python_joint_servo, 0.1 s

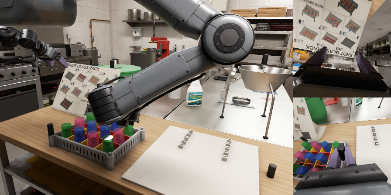R joints 8 62 -116 126 83 -16 -150, 204 -245 1009, 82 17 -54, 17 -98 -5, 20. L joints -28 57 -2 138 -13 -53 67, 423 309 1131, 77 0 -64, 0 100 0, 94. Torso joints 630. Base. Camera -406 -550 1307, 88 36 -31, 38 -92 3
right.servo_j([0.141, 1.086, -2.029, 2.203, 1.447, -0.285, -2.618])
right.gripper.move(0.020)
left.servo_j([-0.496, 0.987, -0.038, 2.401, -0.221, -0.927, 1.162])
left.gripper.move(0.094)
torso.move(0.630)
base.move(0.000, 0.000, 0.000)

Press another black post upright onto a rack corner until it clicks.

right.servo_j([-0.155, 1.032, -1.807, 2.096, 1.456, -0.042, -2.655])
right.gripper.move(0.001)
left.servo_j([-0.497, 0.985, -0.041, 2.399, -0.214, -0.927, 1.155])
